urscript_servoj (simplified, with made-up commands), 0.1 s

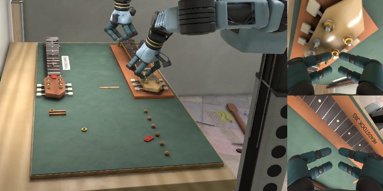R joints 113 55 -124 104 -80 73 82, 474 -265 102, 0 0 -100, -78 63 0, 13, tips 19 -15 109, 19 15 109, -19 14 109, -19 -14 109. L joints 93 30 -109 117 -112 58 138, 417 -1 59, 25 -27 -93, 73 68 0, 13, tips 19 15 109, 19 -14 109, -19 -14 109, -19 15 109. Torso joints 722. Base. Camera 580 1346 574, -12 -91 -40, -99 10 7
right: servoj([1.9804, 0.9544, -2.1597, 1.8112, -1.4004, 1.2773, 1.4384])
right: rq_move(225)
right: set_thumb([0.019, -0.015, 0.109])
right: set_index([0.019, 0.015, 0.109])
right: set_middle([-0.019, 0.014, 0.109])
right: set_ring([-0.019, -0.014, 0.109])
left: servoj([1.6305, 0.5154, -1.9064, 2.0500, -1.9622, 1.0075, 2.4152])
left: rq_move(225)
left: set_thumb([0.019, 0.015, 0.109])
left: set_index([0.019, -0.014, 0.109])
left: set_middle([-0.019, -0.014, 0.109])
left: set_ring([-0.019, 0.015, 0.109])
set_torso([0.722])
set_base([0.000, 0.000, 0.0000])

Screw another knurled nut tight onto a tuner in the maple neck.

right: servoj([1.9683, 0.9587, -2.1442, 1.8112, -1.4078, 1.2845, 1.4401])
right: set_thumb([0.019, -0.015, 0.110])
right: set_index([0.019, 0.014, 0.109])
left: servoj([1.6198, 0.4680, -1.9000, 2.0591, -2.0628, 1.1248, 2.8047])
left: rq_move(247)
left: set_thumb([0.019, 0.010, 0.109])
left: set_index([0.019, -0.009, 0.109])
left: set_middle([-0.019, -0.009, 0.109])
left: set_ring([-0.019, 0.010, 0.109])
set_base([0.000, 0.000, 0.0003])
